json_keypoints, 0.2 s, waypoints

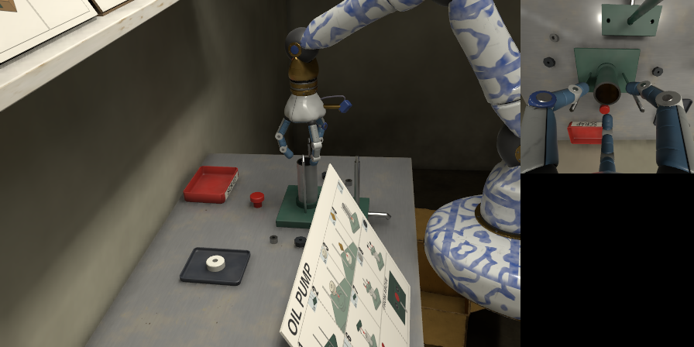R 516 -28 154, 0 1 -100, 31 95 1, 62, tips 0 -39 146, 34 20 146, -34 20 146. Base. Camera 116 1060 721, 38 -80 -47, -92 -40 -8
{"arm": {"points": [516.2, -28.7, 274.4, 502.9, -66.8, 154.2, 528.6, 11.0, 154.7], "thumb": [0.0, -38.7, 146.0], "index": [33.9, 19.6, 146.3], "middle": [-33.7, 19.8, 146.3]}, "base": [0.0, 0.0, 0.000]}

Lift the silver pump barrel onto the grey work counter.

{"arm": {"points": [514.7, -28.2, 274.8, 502.2, -66.5, 154.5, 528.0, 11.5, 155.0], "thumb": [0.0, -38.8, 146.0], "index": [34.3, 20.0, 146.2], "middle": [-33.7, 20.0, 146.2]}}
